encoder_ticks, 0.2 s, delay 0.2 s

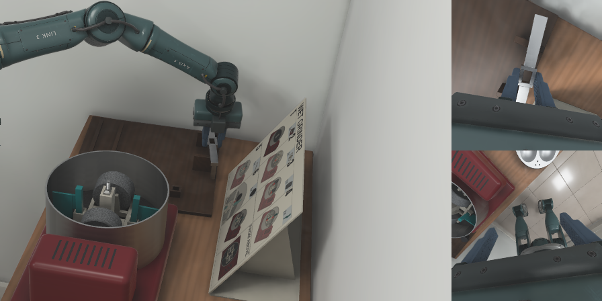R joints 122 11 -85 93 -57 100 -94, 347 20 1169, 0 -1 -100, 0 -100 1, 110. L joints -65 113 12 45 -53 64 95, 341 735 865, -14 16 -98, 76 65 -1, 25. Torso joints 379. Base. Camera 1137 -524 1907, -42 70 -58, 80 58 12
3439,2178,1085,3108,1394,3181,978,110,1308,3337,2187,2561,1440,2778,3134,25,379,0,0,2048

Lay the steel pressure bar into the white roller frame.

3439,2179,1085,3111,1395,3180,979,110,1352,3332,2167,2581,1421,2787,3145,17,380,0,0,2048
